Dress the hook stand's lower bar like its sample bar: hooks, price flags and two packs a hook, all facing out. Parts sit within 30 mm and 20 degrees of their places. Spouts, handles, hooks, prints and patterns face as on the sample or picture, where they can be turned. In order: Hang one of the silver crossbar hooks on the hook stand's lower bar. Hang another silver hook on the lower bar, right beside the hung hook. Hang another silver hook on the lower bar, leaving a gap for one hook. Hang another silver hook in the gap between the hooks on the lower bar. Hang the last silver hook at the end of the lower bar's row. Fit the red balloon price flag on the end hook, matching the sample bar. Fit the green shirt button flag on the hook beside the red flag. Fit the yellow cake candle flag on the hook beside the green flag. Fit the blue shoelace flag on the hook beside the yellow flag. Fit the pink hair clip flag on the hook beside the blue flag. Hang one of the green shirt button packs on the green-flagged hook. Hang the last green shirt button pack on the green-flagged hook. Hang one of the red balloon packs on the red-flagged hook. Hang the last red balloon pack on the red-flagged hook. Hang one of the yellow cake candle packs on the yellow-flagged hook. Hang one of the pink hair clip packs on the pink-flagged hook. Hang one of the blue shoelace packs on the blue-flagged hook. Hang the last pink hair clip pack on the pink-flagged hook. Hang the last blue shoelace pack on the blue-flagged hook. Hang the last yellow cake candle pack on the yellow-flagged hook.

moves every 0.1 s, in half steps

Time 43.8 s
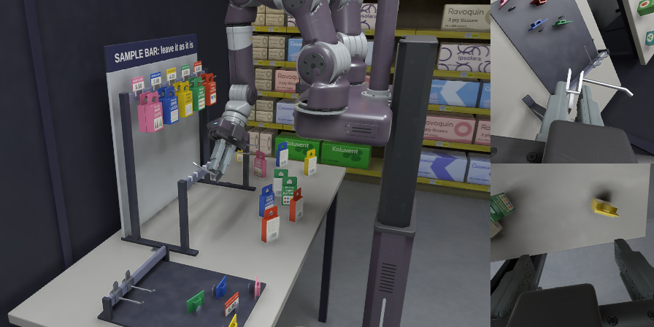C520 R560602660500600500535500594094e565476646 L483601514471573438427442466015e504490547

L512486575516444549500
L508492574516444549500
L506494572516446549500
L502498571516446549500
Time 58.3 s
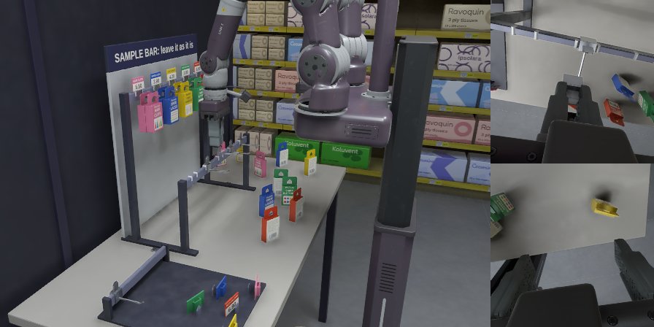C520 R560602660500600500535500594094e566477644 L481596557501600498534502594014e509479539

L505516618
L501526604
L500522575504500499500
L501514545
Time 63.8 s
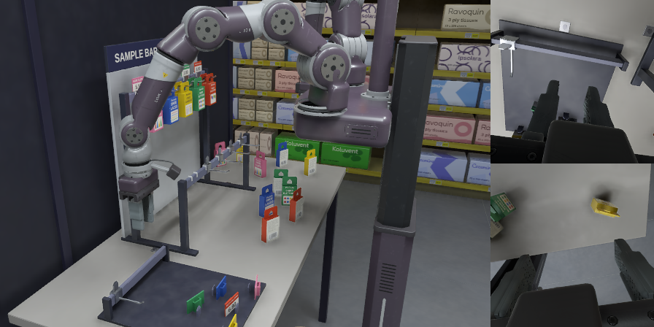C520 R559602660500600500535500594094e566477644 L438627483501600500535499594031e478515494

L462562402
L464558411
L470552422
L479538442
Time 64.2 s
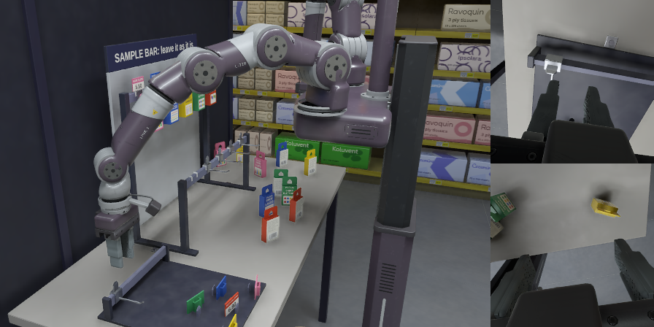C520 R559602660500600500535500594094e566477644 L430640464501600500535499594031e477535483

L488524465
L495510483
hold
hold
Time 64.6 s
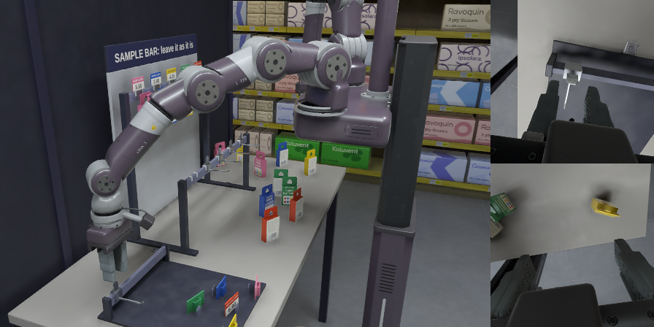C520 R559602660500600500535500594094e566477644 L428643459501600500535500594031e478542481

hold
hold
hold
L502500502
hold
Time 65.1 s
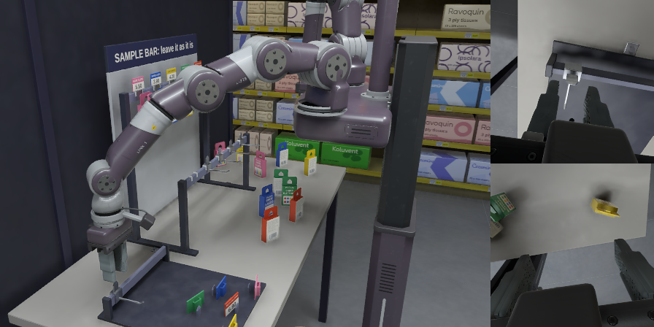C520 R559602660500600500535500594094e566477644 L428643459500600500535500594031e478542481

hold
hold
L500504502
L497514504
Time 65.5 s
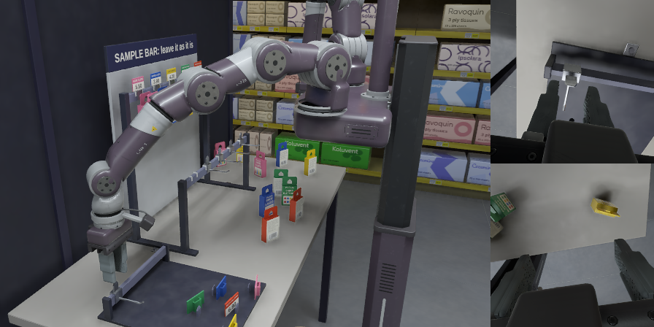C520 R559602660500600500535500594094e566477644 L428644459500600500535500594031e477543481

L496526501502502500500
L498532502
L500530500500500502500
L502520500
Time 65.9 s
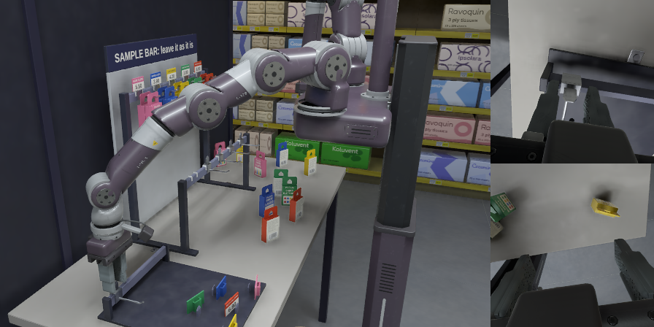C520 R559602660500600500535500594094e566477644 L427651459500600500536500593031e478552482

L502508500
hold
hold
L502498500500500500469
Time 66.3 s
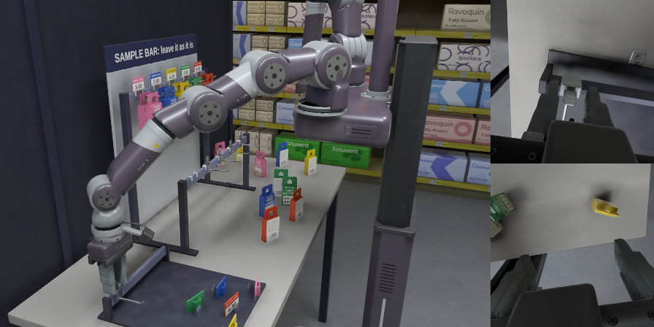C520 R559602660500600500535500594094e566477644 L427652459500600500536500593031e478553482

hold
hold
hold
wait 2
L502484500
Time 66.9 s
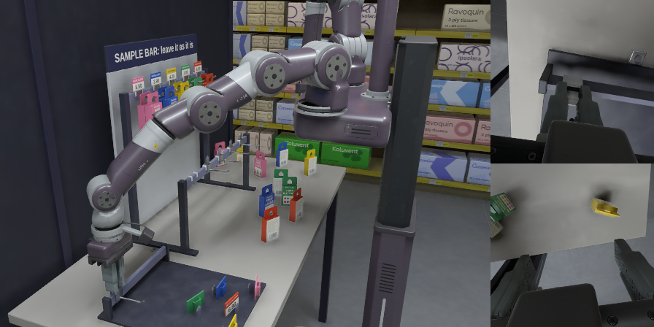C520 R559602660500600500535500594094e566477644 L427651460500600500536500593014e478553482

L502466500
L502442500
L503422505
L511422518
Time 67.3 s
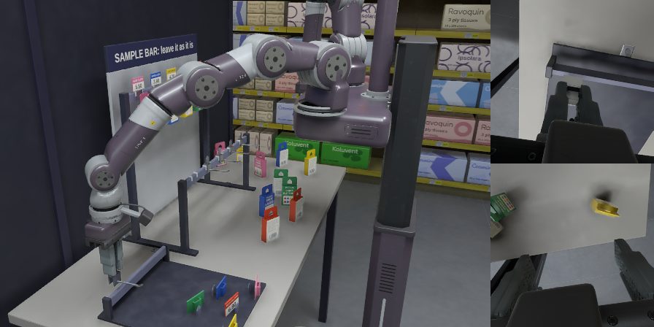C520 R559602660500600500535500594094e566477644 L427638460499600500535500594014e477540482

L520434538
L531434560
L540430578
L546426589
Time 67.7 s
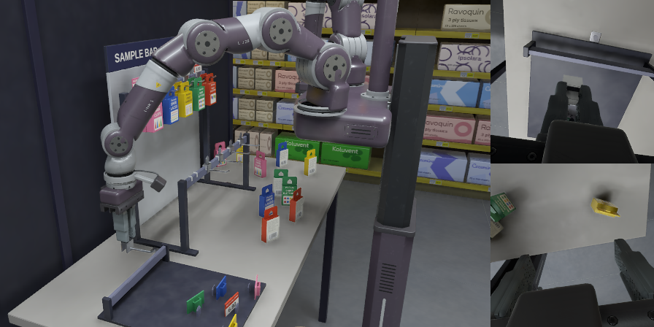C520 R559602660500600500535500594094e566477644 L434624474499600499535501594014e478519488

L546424591503500496500
L546426591
L545430593
L545436597
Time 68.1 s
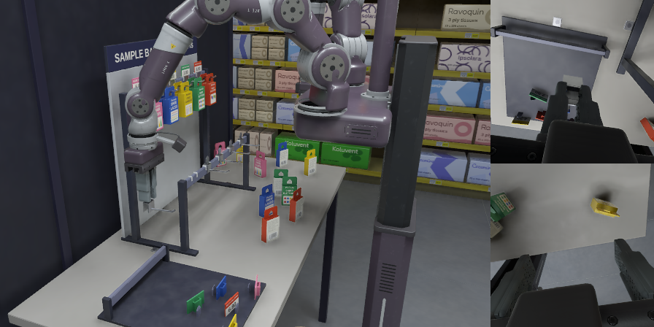C520 R559602660500600500535500594094e566477644 L443609494500600500535500594014e484499500

L544440599501500496500
L544446603
L543454607
L547468607
